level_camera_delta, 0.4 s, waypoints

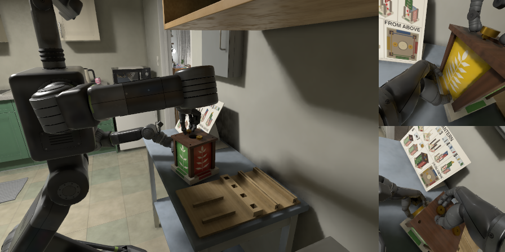R -13 347 883, 0 100 -1, 58 1 81, 32, tips 14 23 124, 23 70 125, 6 71 125, -10 41 60, -22 40 53. L -31 502 915, 44 64 -63, -82 1 -57, 38, tips 17 -10 124, 16 -83 126, 6 -44 73, -10 -40 65, -21 -39 58. Base. Camera 540, -1 35 94, 100 2 0

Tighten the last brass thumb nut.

R501499500501428501501t500500500i500500500m500500500r500499505l501499506 L499504499500500501502t498501500i499499500m500500499r500500500l500500500 B500500500
